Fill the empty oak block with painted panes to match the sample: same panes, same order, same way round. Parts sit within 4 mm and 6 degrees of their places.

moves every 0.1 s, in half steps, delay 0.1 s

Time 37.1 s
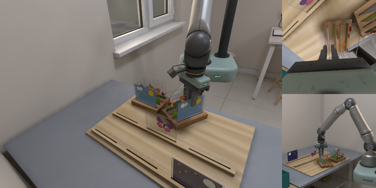C533 R543597377500600500462500592013e566475437

hold
hold
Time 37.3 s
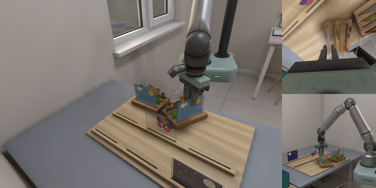C533 R543597377500600500462500592013e566475437

R500482500
R500458500
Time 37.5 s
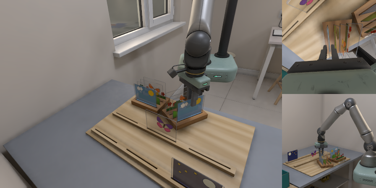C533 R543597377500600500462500592013e566475437

R500428502
R502408508500500500540
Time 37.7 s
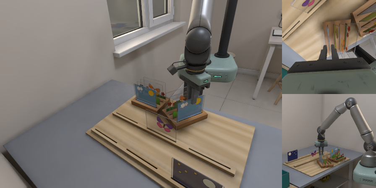C533 R543593377500600500462500592013e566473440

R508404526500500500540
R514412544500500500540
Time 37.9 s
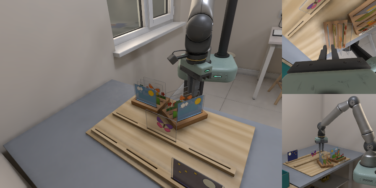C533 R543580379500600500462500592043e570468451

R522432566500500500540
R526454580500500500540
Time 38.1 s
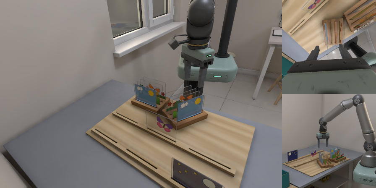C533 R545572383500600500462500592068e571466455

R522472574500500500516
R518484556
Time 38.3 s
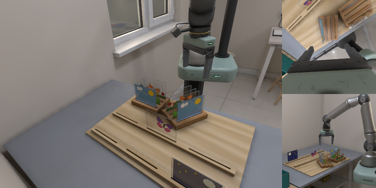C533 R548567391500600499462501592107e574464466

R512494536
R508498522
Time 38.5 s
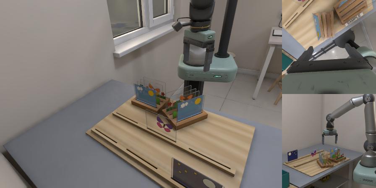C533 R550565398500600499462501592110e576463473

R502500510
hold
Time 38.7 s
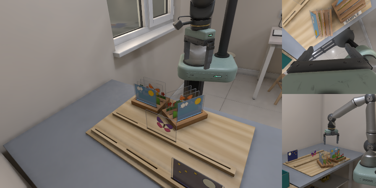C533 R551565401500600499462501592110e577462476

R500500500
hold
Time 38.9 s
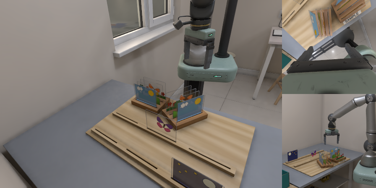C533 R551565401500600499462500592110e577462476

hold
hold
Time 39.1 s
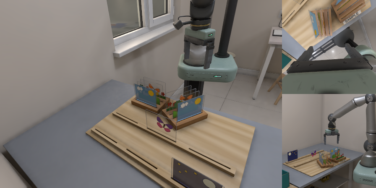C533 R551565401500600499462500592110e577462476

hold
hold
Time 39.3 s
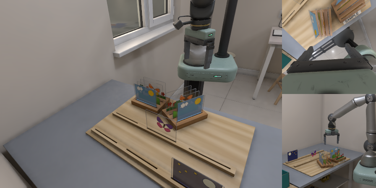C533 R551565401500600499462500592110e577462476

hold
hold
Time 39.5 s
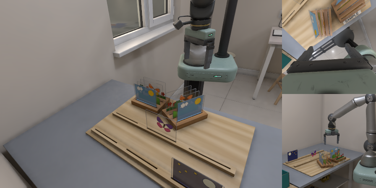C533 R551565401500600499462500592110e577462476

done
